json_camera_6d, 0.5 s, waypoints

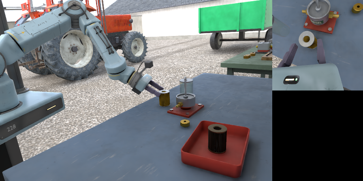R 84 11 825, 84 53 -9, -29 30 -91, 60. Base. Camera 324, -9 -95 -30
{"arm": {"position": [0.084, 0.011, 0.825], "rotation": [0.453, -0.790, -0.412, -0.293, 0.304, -0.906], "gripper": 0.060}, "base": [0.000, 0.000, 0.000]}

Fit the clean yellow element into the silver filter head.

{"arm": {"position": [0.116, 0.029, 0.827], "rotation": [0.453, -0.790, -0.412, -0.294, 0.304, -0.906], "gripper": 0.048}, "base": [0.000, 0.000, 0.000]}
